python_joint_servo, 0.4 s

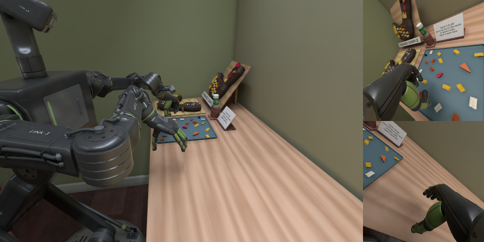R joints 88 10 -88 115 52 -94 91, 400 70 87, -1 0 -100, 98 20 -1, 88, tips 15 -5 124, 21 98 125, 4 98 126, -12 99 122, -28 99 105. L joints 43 74 -39 137 48 -115 104, 362 376 83, 0 1 -100, -51 -86 -1, 14, tips 17 -25 106, 17 -66 107, 6 -43 74, -10 -40 66, -21 -40 59. Torso joints 345. Base. Camera 538 -524 461, -13 90 -41, 99 13 -4
right.servo_j([1.527, 0.175, -1.529, 2.003, 0.905, -1.643, 1.587])
right.gripper.move(0.088)
right.move_thumb(0.015, -0.005, 0.124)
right.move_index(0.021, 0.098, 0.125)
right.move_middle(0.004, 0.098, 0.126)
right.move_ring(-0.012, 0.099, 0.122)
right.move_little(-0.028, 0.099, 0.105)
left.servo_j([0.755, 1.285, -0.688, 2.383, 0.840, -2.012, 1.810])
left.gripper.move(0.014)
left.move_thumb(0.017, -0.025, 0.106)
left.move_index(0.017, -0.066, 0.107)
left.move_middle(0.006, -0.043, 0.074)
left.move_ring(-0.010, -0.040, 0.066)
left.move_little(-0.021, -0.040, 0.059)
torso.move(0.345)
base.move(0.000, 0.000, 0.000)

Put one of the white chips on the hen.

right.servo_j([1.529, 0.175, -1.527, 2.003, 0.907, -1.644, 1.587])
right.move_middle(0.004, 0.099, 0.125)
right.move_little(-0.028, 0.100, 0.105)
left.servo_j([1.356, 1.289, -1.406, 2.436, 0.981, -2.011, 2.191])
left.gripper.move(0.008)
left.move_thumb(0.017, -0.028, 0.107)
left.move_index(0.018, -0.066, 0.107)
left.move_middle(0.005, -0.044, 0.074)
left.move_little(-0.021, -0.039, 0.060)
torso.move(0.344)
